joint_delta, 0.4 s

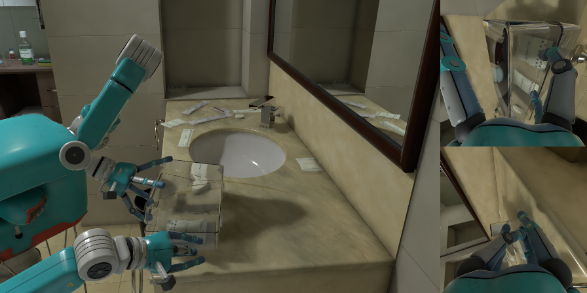R joints 80 12 -38 71 71 -46 -147, 605 162 65, 30 88 -37, -79 2 -61, 0, tips 0 19 113, 18 0 131, 0 23 131, -18 0 131. L joints 151 46 -116 137 -96 94 14, 428 220 104, 66 55 -51, 18 -78 -61, 126, tips 0 57 122, 102 0 103, 0 -98 106, -56 0 125. Torso joints 202. Camera 1040 -292 583, -58 71 -40, 78 63 0

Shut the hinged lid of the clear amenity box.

Rt500502498i500500500m500497500r500500500 L519463528511551503537500t500503499i500500500m500501500r495500498
